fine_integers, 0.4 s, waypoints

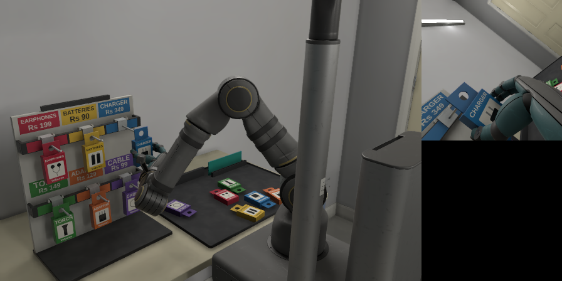R 473 171 291, 98 2 20, 2 -100 0, 51, tips 12 6 104, 18 69 105, 3 70 105. Base. Camera -415 714 682, 70 -63 -34, -67 -75 0
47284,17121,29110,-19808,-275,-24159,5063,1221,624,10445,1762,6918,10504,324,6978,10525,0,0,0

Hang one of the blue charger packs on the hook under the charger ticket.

49627,17030,29026,-19679,-115,-24202,3601,1281,2035,10350,1699,5965,10427,341,6436,10452,0,13,1
